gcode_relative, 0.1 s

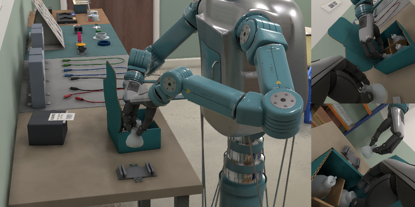R 437 72 74, 29 10 -95, 24 96 17, 24, tips 15 27 124, 21 66 125, 4 66 125. L 431 224 124, 24 -5 -97, -53 83 -17, 14, tips 15 -33 124, 22 -62 125, 4 -62 124. Base. Camera 661 1539 724, -20 -91 -36, -98 21 0

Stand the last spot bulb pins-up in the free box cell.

T1 G91 G1 X-5.0 Y-14.6 Z11.4 A0.4 B1.7 C-1.8 S21.8
T2 G91 G1 X-4.7 Y-22.0 Z2.7 A-0.3 B-0.4 C-1.0 S0.0
